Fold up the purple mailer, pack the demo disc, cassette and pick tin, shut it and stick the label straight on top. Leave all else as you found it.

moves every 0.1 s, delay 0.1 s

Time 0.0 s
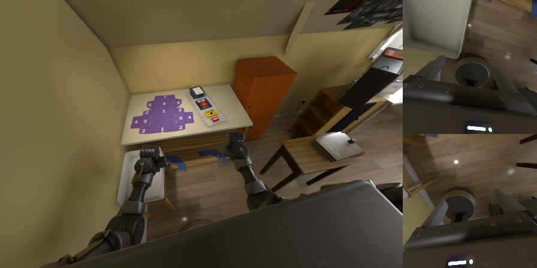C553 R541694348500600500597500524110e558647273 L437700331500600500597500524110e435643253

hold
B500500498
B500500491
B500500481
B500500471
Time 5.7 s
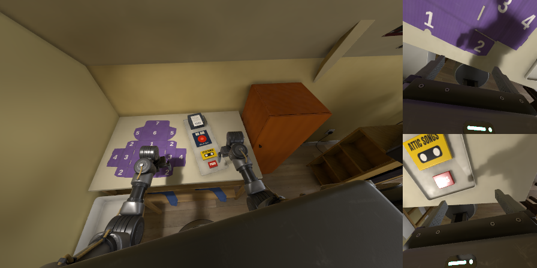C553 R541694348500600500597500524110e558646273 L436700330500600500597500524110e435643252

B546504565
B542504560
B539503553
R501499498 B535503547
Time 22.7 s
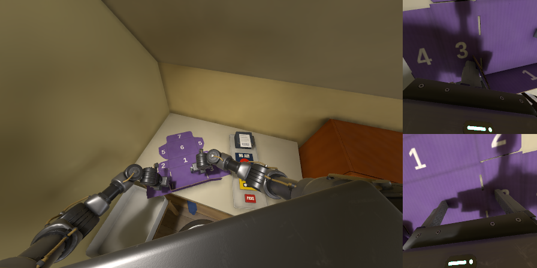C552 R497721344494598521596500528110e559637297 L448719318519598510598481503000e402633261

L543501508489476496500
L542501494493484498500
L536501486496493499500
L523501487
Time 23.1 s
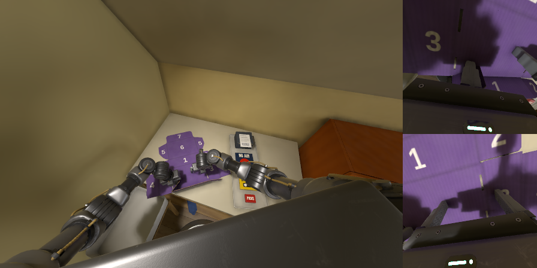C552 R497721344494598521596500528110e559637297 L463719318521598503594479528000e415636264

L507500496
L489500507500500500500
L474498515501500500500
L460490514503499501500
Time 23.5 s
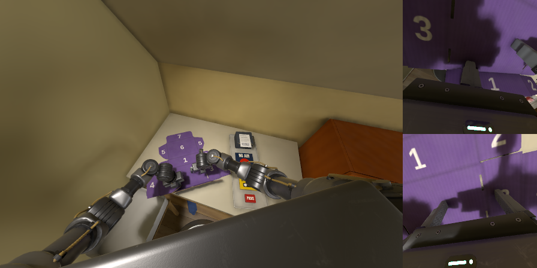C552 R497721344494598521596500528110e559637297 L461718319521598504594479528000e414635264

L454482508505499502500e462494490
L454474508508498504500
L456472515510498506540
L459477527511498508500
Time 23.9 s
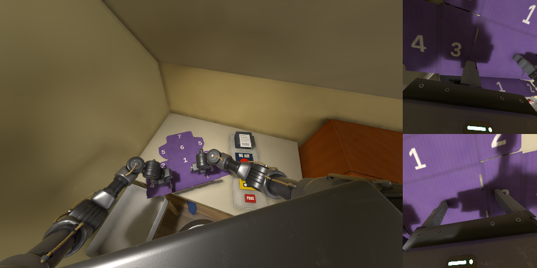C552 R497721344494598521596500528110e559637298 L444709322516598514594481528000e401633260

L461486538512498509500
L465501546510498508500
L470514547508498506500
L477519543506499504500
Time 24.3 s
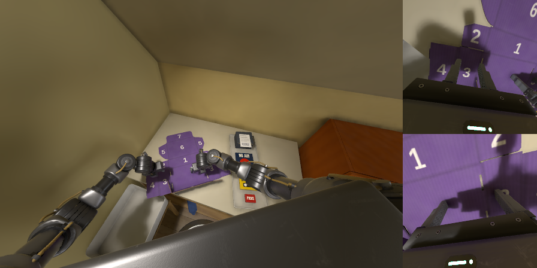C552 R497721344494598521596500528110e559637297 L430708338505596527595487529040e396629263

L482517536505499503500
L489511523
L495506510
hold
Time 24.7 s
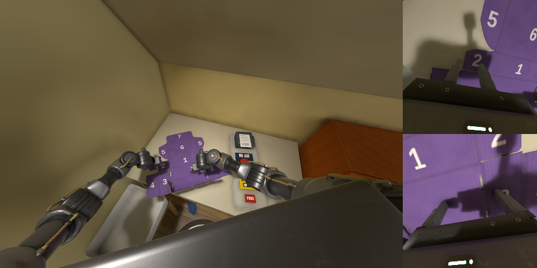C553 R497721344494598520596500528110e559637297 L425712347503595531595488529040e399627268

hold
hold
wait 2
L501502501
hold
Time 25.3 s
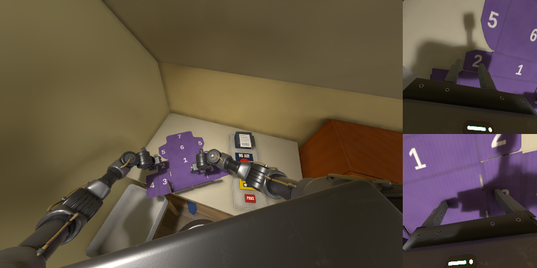C552 R497721344494598521596500528110e559637297 L425712347502595532595488529040e399627268

hold
hold
L500511502
L500519503500501500500
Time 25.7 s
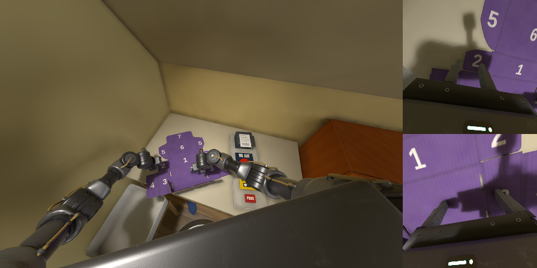C552 R497721344494598521596500528110e559637297 L425713347502595532595488529040e400627269

L501521502
L502515502
L501512501
L502510502
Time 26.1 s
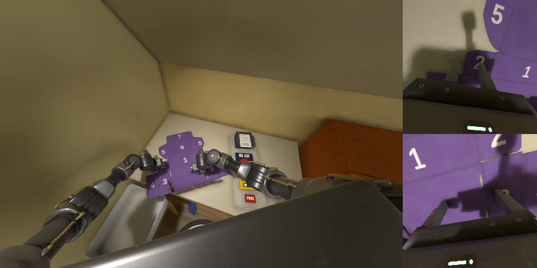C552 R497721344494598521596500528110e559637297 L426720347503595532595488528040e403628270

L507507503
L513503505
L511502505
L506502504
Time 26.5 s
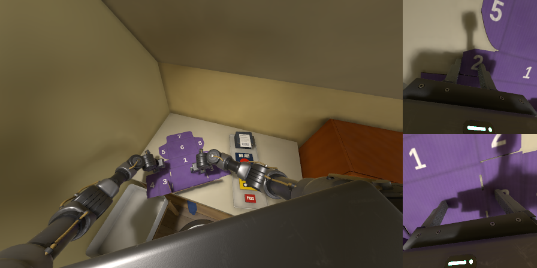C552 R497721344494598521596500528110e559637298 L428721348502595531595489528041e406628271

hold
hold
L505497503
L505491503e494497500
L507485504e491497500
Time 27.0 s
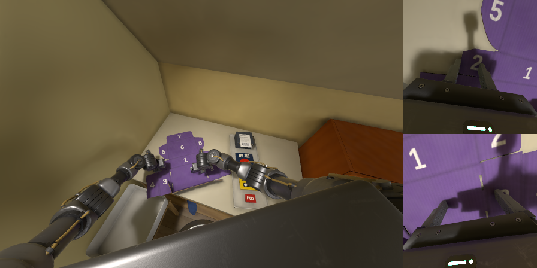C552 R498721344494598521596500528110e559637297 L428720348501595531595489529042e406628271

Re498499502 L510481504e492497500
L513479505
L518478506
L523479508
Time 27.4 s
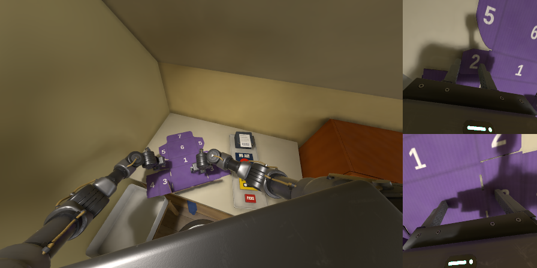C552 R498721344494598521596500528110e559637298 L430713349501595531595489529042e403627272

L527482508
L530486509
L532492510
L533498510
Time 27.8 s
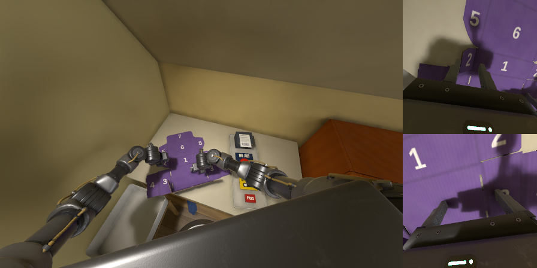C552 R497721344494598521596500528110e559636299 L438704352501595532595490529041e407626275

L532504510
L529511509
L526518508
L519527506
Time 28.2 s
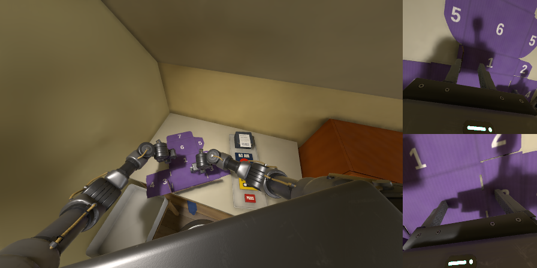C552 R497721344494598521596500528110e558636299 L452704356502595532595488528039e416626279

L512536504
L503541502
L505532503
L502521501
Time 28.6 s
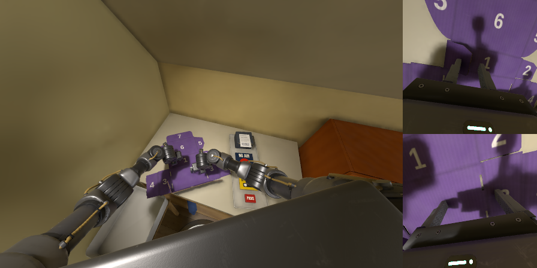C553 R498721344494598520596500528110e559636298 L456715356503595532595488528040e426625281

L500508501
L494492500
L487479498e471502493
L478475495
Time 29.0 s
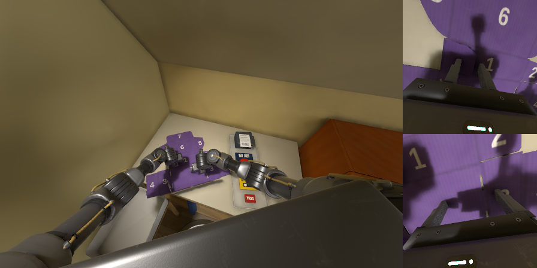C552 R497721344494598521596500528110e558636298 L455716356503595532595488528040e422626280

L472477494
L470479493
L474477493
L486476490499500500500
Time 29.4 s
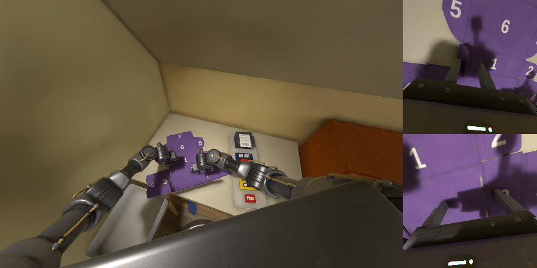C552 R497721344494598521596500528110e559636298 L445706353503595532595488528040e410627275

L500476485497500501540
L513485478496500502540e502506493
L519496470495500504540e509509492
L522504465494500504540
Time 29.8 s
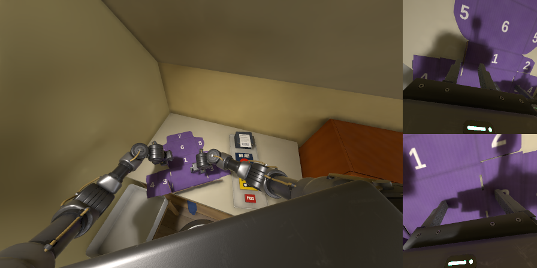C552 R497721344494598521596500528110e559636298 L446699346501596529595490528051e408629271

L522505465494500504540
L521509467495500504537
L518517470495500504500
L513531480
